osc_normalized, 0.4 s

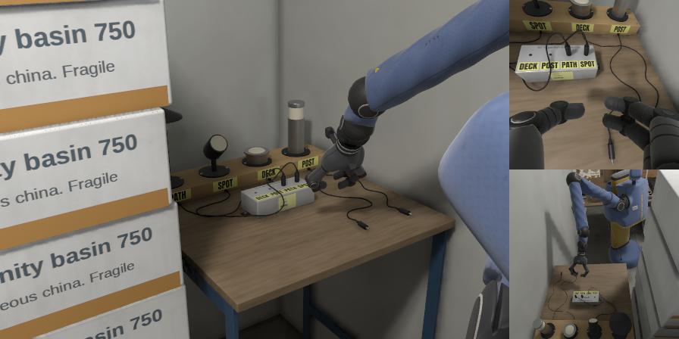R 502 -975 105, 35 -49 -80, -72 -68 10, 27, tips 0 -26 159, 15 24 160, -15 24 160. Base. Camera 160 318 671, 37 -85 -37, -92 -39 -2

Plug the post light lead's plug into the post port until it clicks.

[-0.248, 0.009, -0.082, 0.335, 0.293, 0.127, 0.64, 0.000, 0.000, 0.000, 0.000, 0.000, 0.000, 0.000, 0.000, 0.000, 0.000, 0.000, 0.000]
